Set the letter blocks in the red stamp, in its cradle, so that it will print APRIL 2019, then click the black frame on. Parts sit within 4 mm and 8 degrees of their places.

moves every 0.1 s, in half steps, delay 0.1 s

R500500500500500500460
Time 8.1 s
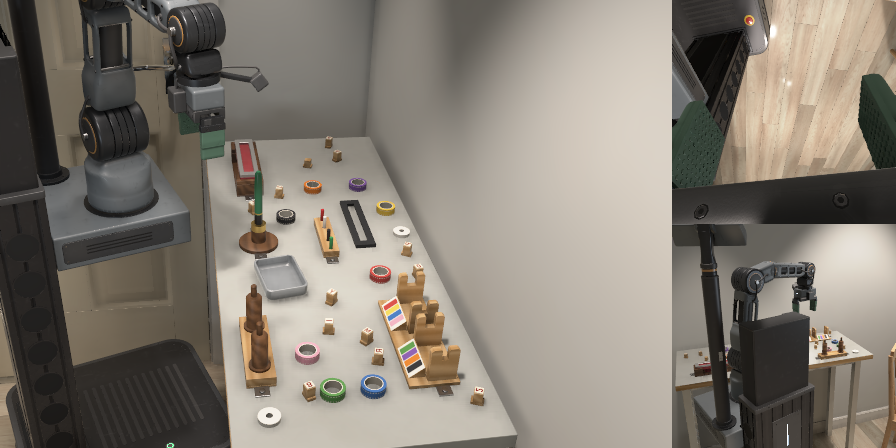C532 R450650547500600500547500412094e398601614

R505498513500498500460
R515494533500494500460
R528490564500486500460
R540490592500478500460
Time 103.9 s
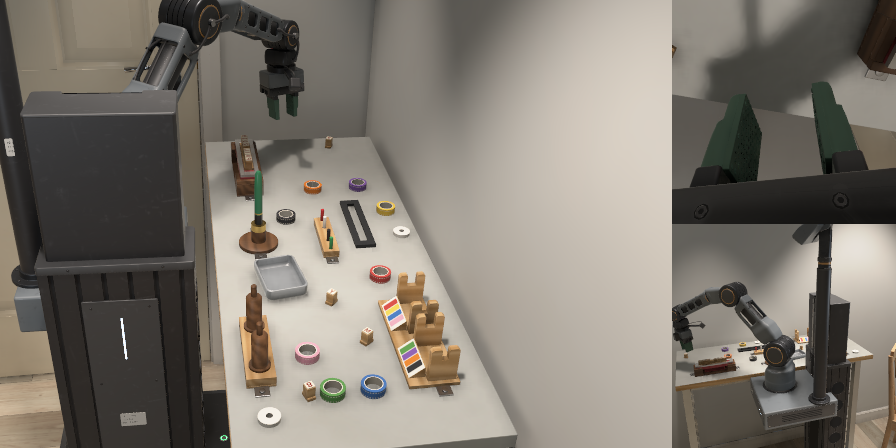C532 R478699694506599490417499445037e435622630

R584506538505444506500
R582520537506440508500
R569546530506440508500
R555566524506444508500
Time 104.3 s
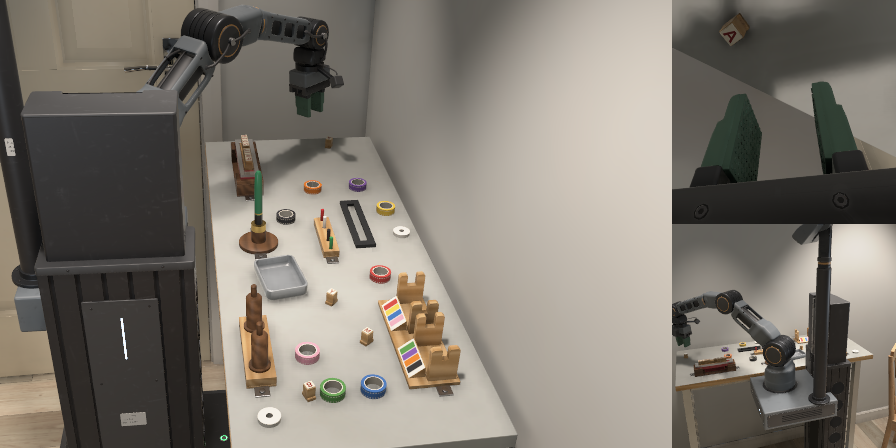C532 R495700701504600496443499418037e445633636

R530566514503458505500
R512552505502476504500
R501528502503490501500
R500510500502496499500
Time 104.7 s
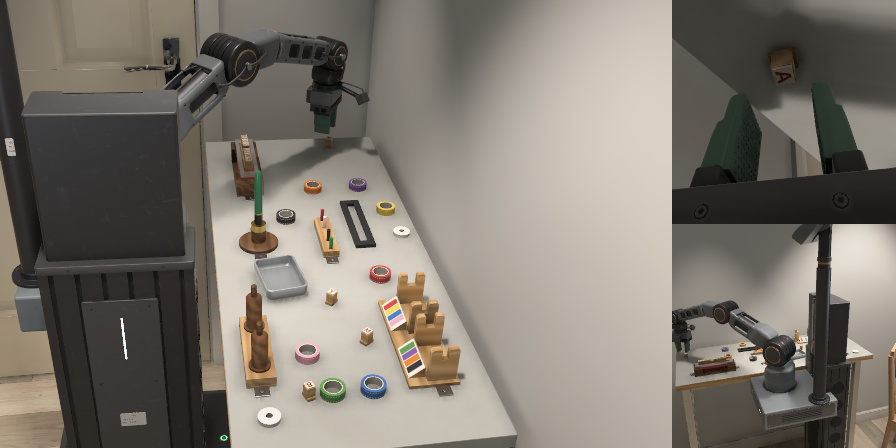C532 R503712705499600499471499404037e452646640

hold
hold
R497514499500500500488
R496528497
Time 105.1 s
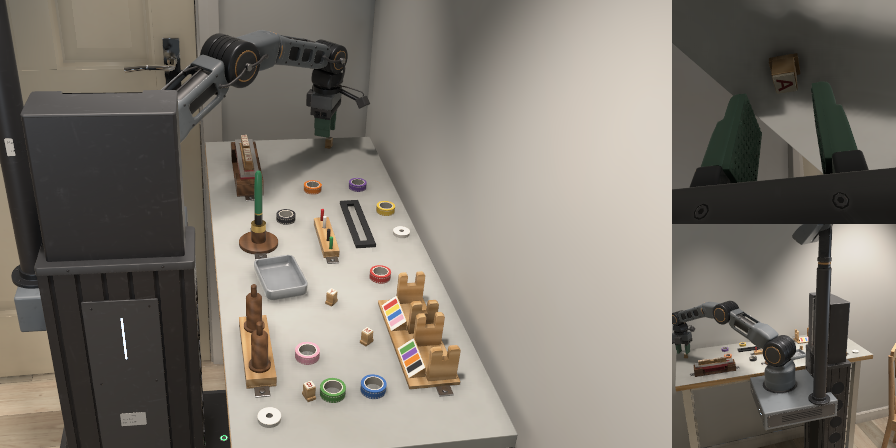C532 R503714705500600500473500404037e452646640

R496532497
R498524496
R499514498
hold
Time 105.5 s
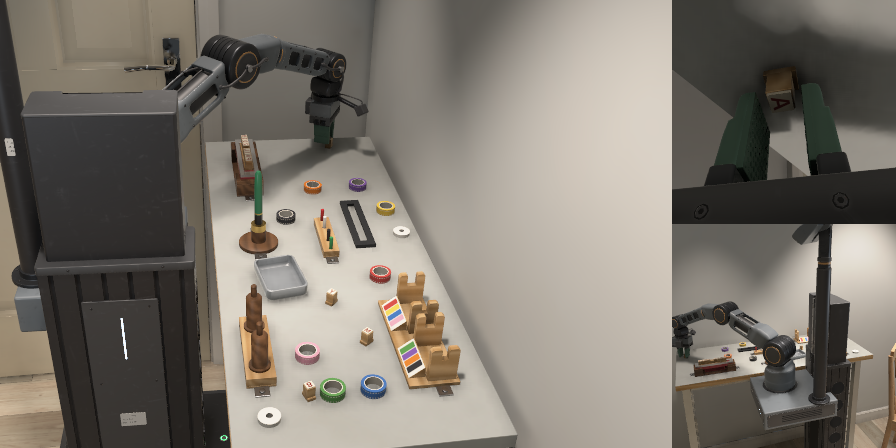C532 R502719704500600500473500404025e452647641

hold
R500500500500502500474
hold
R500500500500500500500
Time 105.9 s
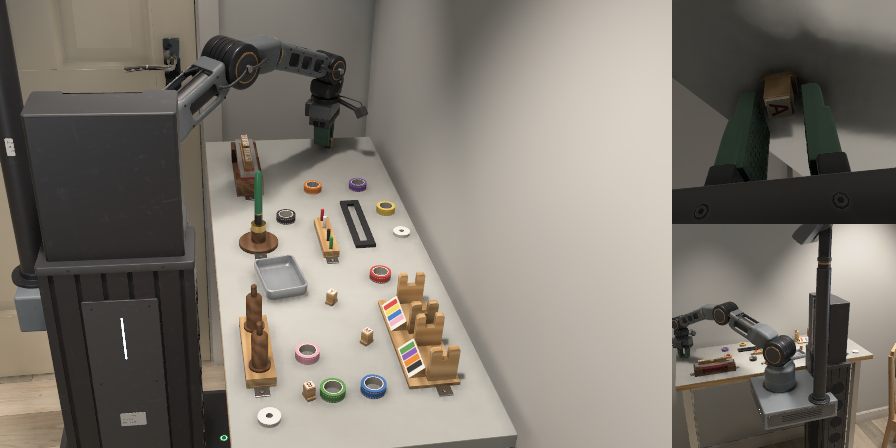C532 R502720704500600500472500404025e452647641

hold
hold
hold
hold
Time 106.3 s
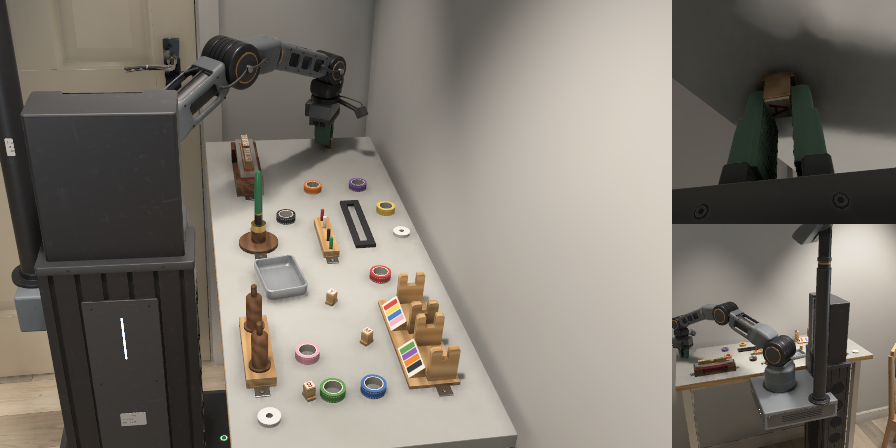C532 R502720704500600500472500404013e452647641

hold
R499476498500492500500
R496450493500482500500
R484426472500462500500
R470420450500442500500
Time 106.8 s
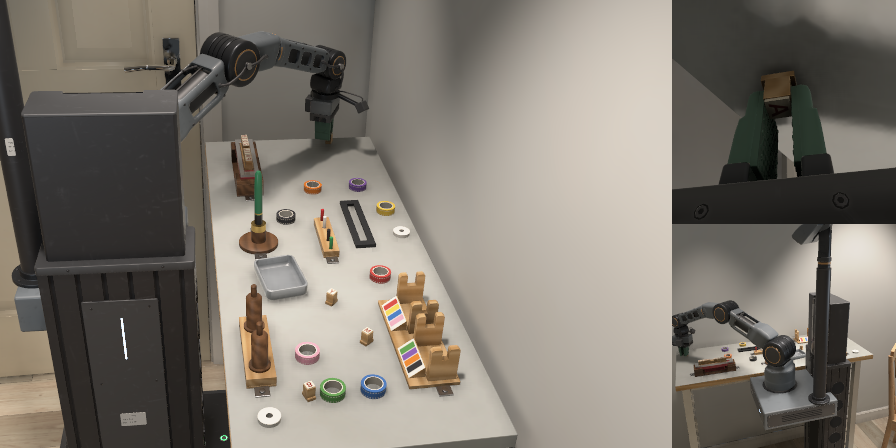C532 R502715704500600500478500402013e451644640

R455430431500428500500
R450452420498424501500
R447472415498424501500
R447482415498424501500
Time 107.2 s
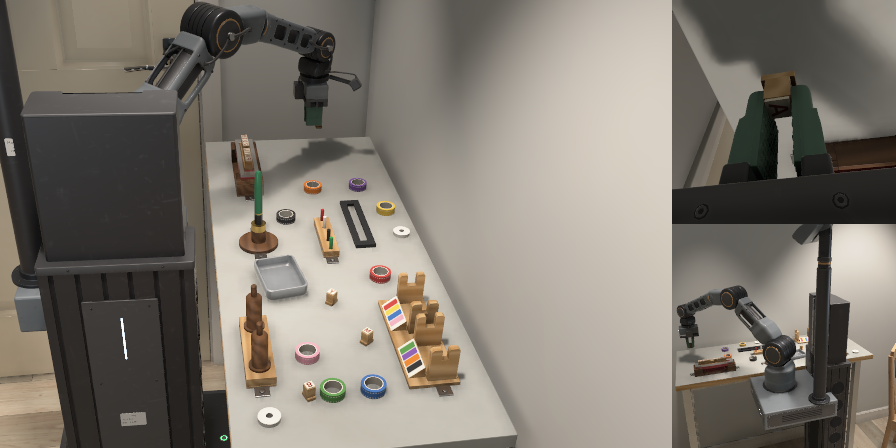C532 R494701690500600500526500403013e443625628

R448490416500422500500
R449494418500422500500
R448498416498422501500
R447500415498424501500
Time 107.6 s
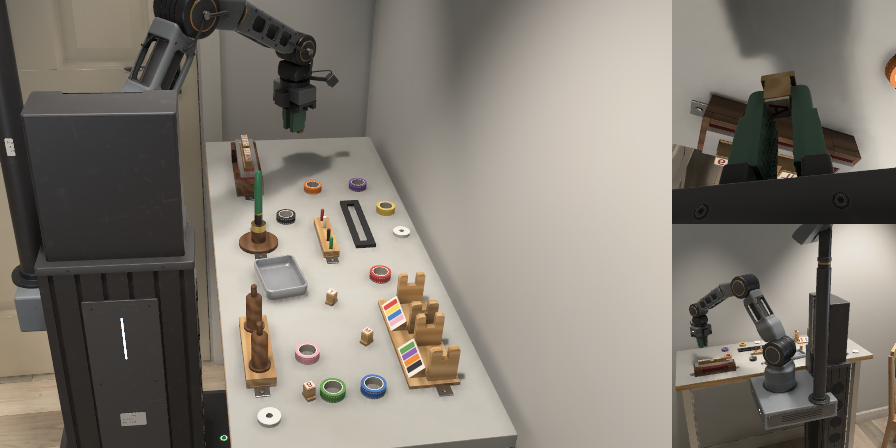C532 R483699673500600501573500431013e434612615

R447502415498426501500
R446502413500426500500
R442504408500428500500
R443506410498436501500
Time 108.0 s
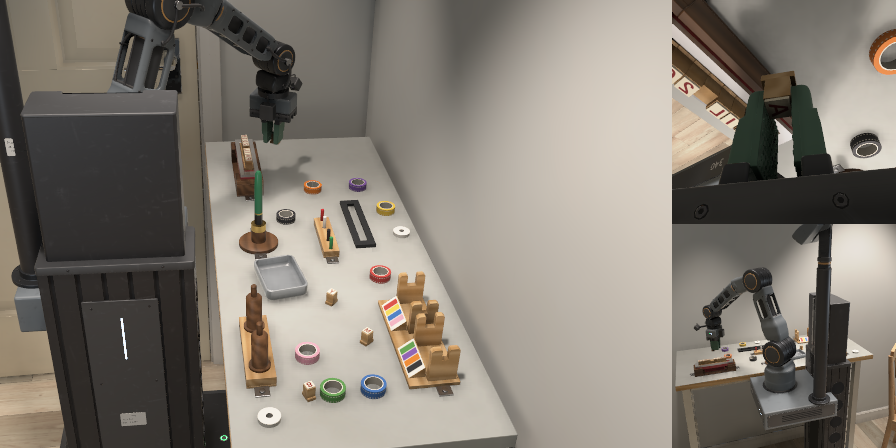C532 R472699655500600500598500480013e424604602

R455510431498452501500
R473514456498470501500
R486510478498486501500
hold
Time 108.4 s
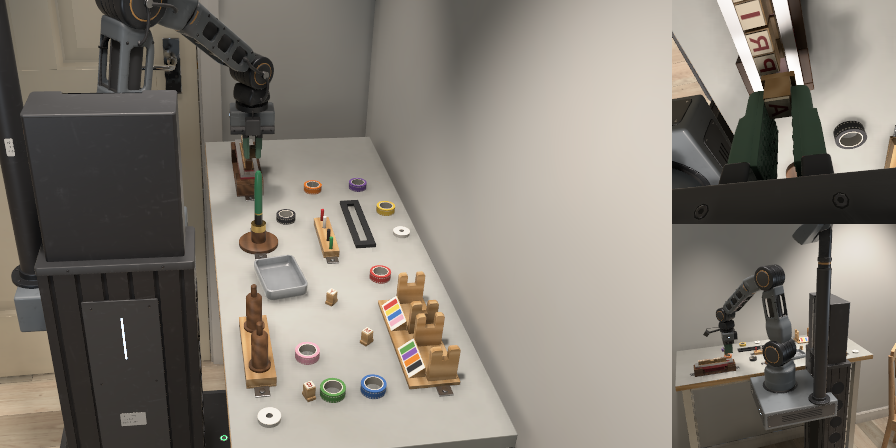C532 R462701641500600500599500516013e415601591

R500500500
hold
hold
hold
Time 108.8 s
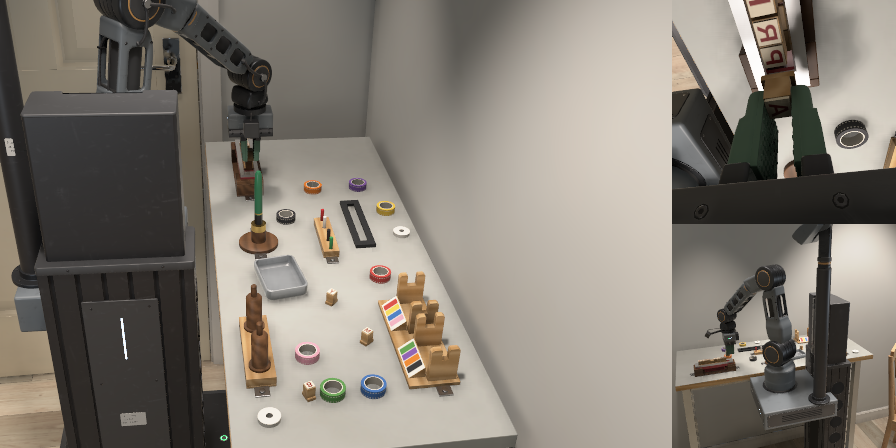C532 R462701640500600500598500517013e415601591

R499500498
R498502496
R499510498
R500516500
R500520500
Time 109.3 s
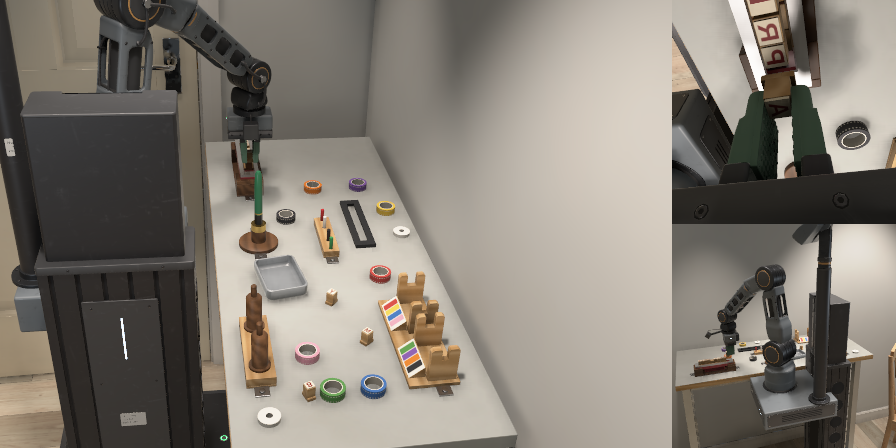C532 R461703639500600500598500517013e415601591

R498520501
R499518503
R499516503
R501512502
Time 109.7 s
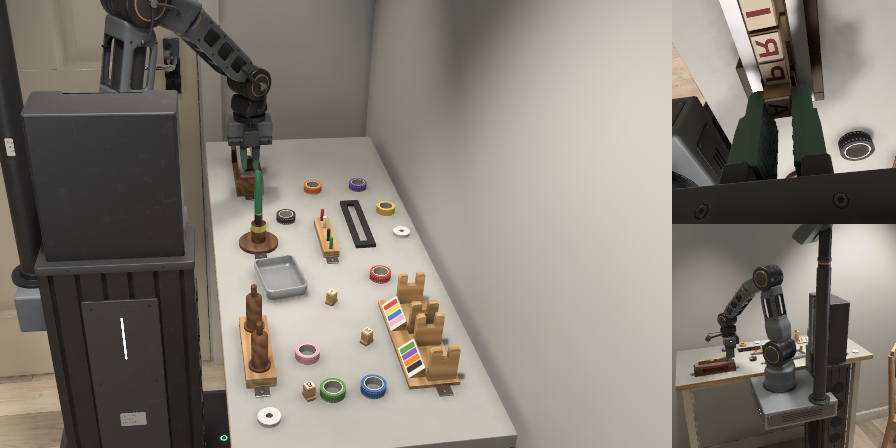C532 R461707640500600500598500517013e417602593

R500510500
R500510500
R500508500
R500504500
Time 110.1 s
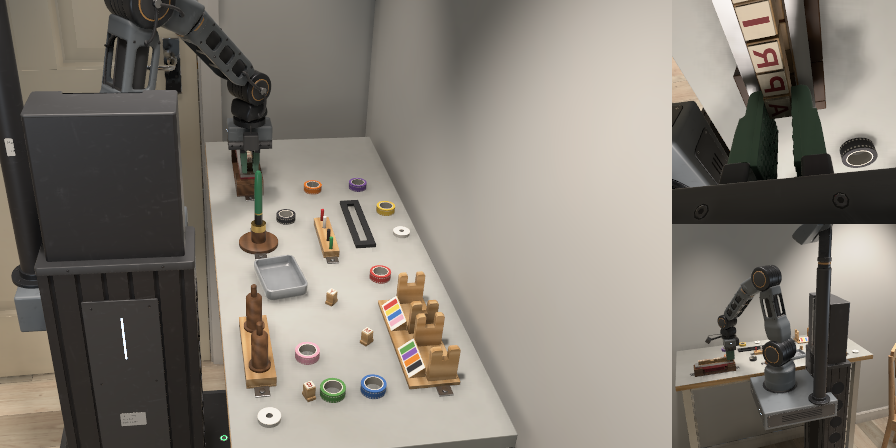C532 R461709640500600500598500517013e418602595

R500502500
hold
hold
R500500500500500500512
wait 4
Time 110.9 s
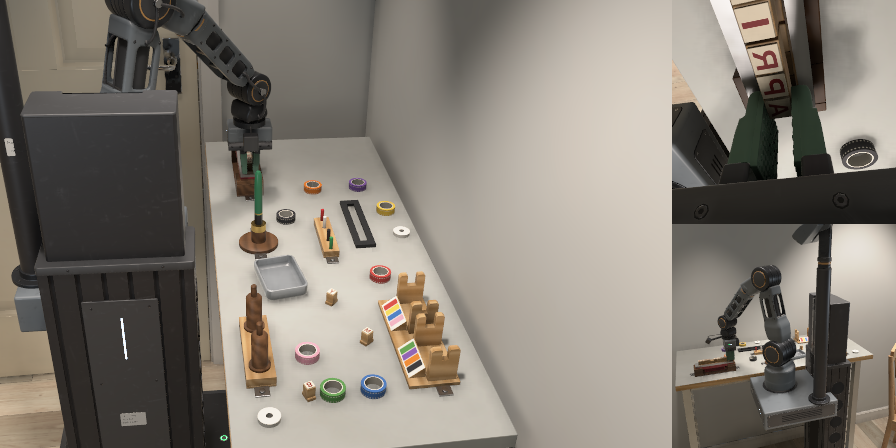C532 R461709640500600500598500517015e418602595

hold
R500488500
R502468499
R526460489
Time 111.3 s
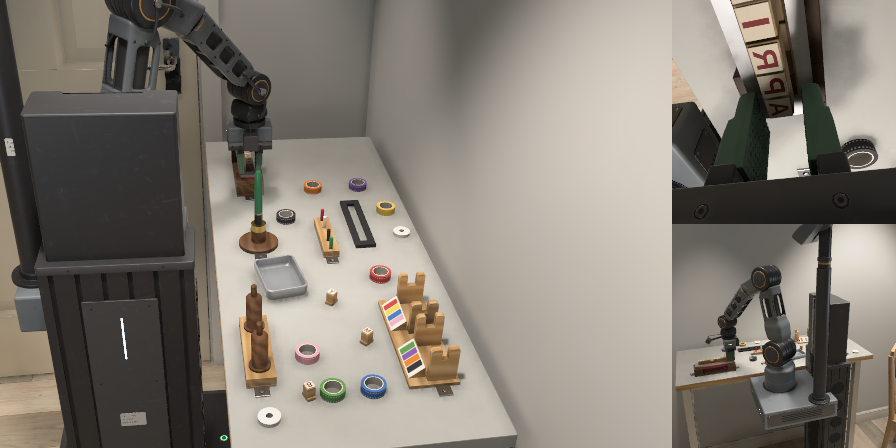C532 R461709640500600500598500517025e418602595

R567472472
R602486459500500500536
R616496450
R621498447
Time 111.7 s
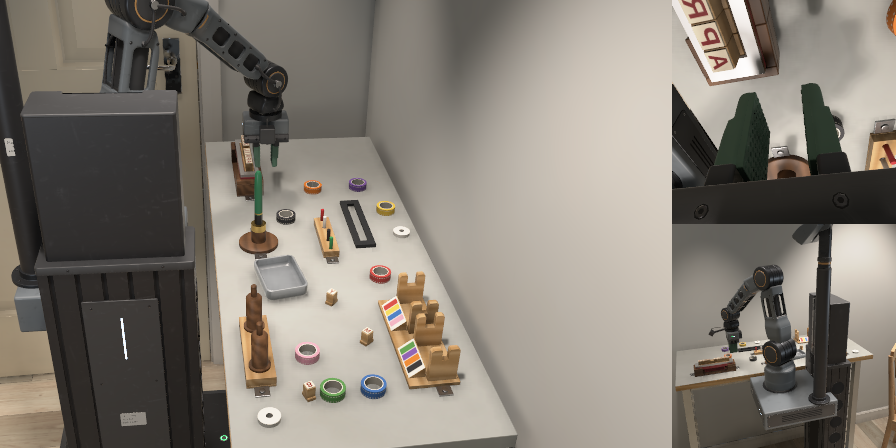C532 R476702633500600500598500518025e423603594

R623502446
R624508448
R624516448
R614530450
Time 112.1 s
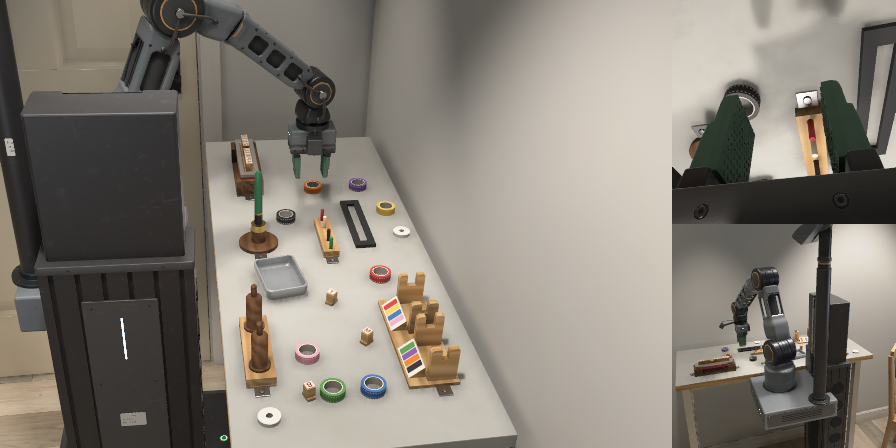C532 R498703624499600500598501518052e434606596

R599548456
R571558468
R537554485
R513538495
